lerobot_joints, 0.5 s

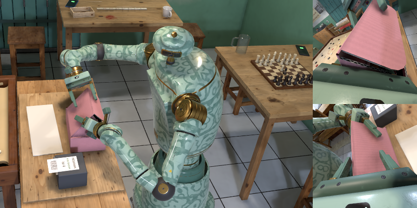R joints 87 40 -61 104 -88 85 -46, 495 -48 181, -21 77 -60, 94 -1 -34, 80. L joints 46 38 -38 126 -125 52 -68, 510 28 127, 37 -88 -30, -77 -11 -63, 70. Torso joints 172. Base. Camera 757 1460 1248, -30 -77 -57, -95 29 12
{"right_j1.pos": 87.5, "right_j2.pos": 40.4, "right_j3.pos": -60.6, "right_j4.pos": 103.9, "right_j5.pos": -87.6, "right_j6.pos": 85.4, "right_j7.pos": -46.4, "right_grip.pos": 73, "left_j1.pos": 46.0, "left_j2.pos": 38.3, "left_j3.pos": -37.7, "left_j4.pos": 125.7, "left_j5.pos": -125.4, "left_j6.pos": 52.0, "left_j7.pos": -68.3, "left_grip.pos": 63, "t1.pos": 172.3, "forward.pos": 0.0, "left.pos": 0.0, "turn_left.pos": 0.0}

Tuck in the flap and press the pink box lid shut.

{"right_j1.pos": 87.0, "right_j2.pos": 40.7, "right_j3.pos": -60.9, "right_j4.pos": 104.0, "right_j5.pos": -88.3, "right_j6.pos": 84.7, "right_j7.pos": -47.0, "right_grip.pos": 72, "left_j1.pos": 46.7, "left_j2.pos": 38.4, "left_j3.pos": -37.9, "left_j4.pos": 125.8, "left_j5.pos": -125.7, "left_j6.pos": 53.0, "left_j7.pos": -67.7, "left_grip.pos": 77, "t1.pos": 172.3, "forward.pos": -0.1, "left.pos": 0.0, "turn_left.pos": 0.0}
